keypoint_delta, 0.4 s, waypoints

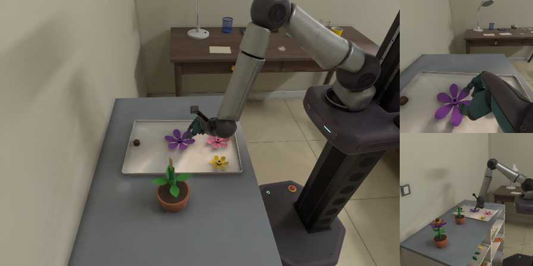R -29 684 746, -61 79 10, 16 0 99, 17, tips 15 24 124, 15 69 125, 6 44 74, -10 40 66, -22 39 60. Base. Camera 1533, 2 68 74, 100 -2 0

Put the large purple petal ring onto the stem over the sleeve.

R468538505498501495500500504t500500500i499500500m500500500r500500500l500500500
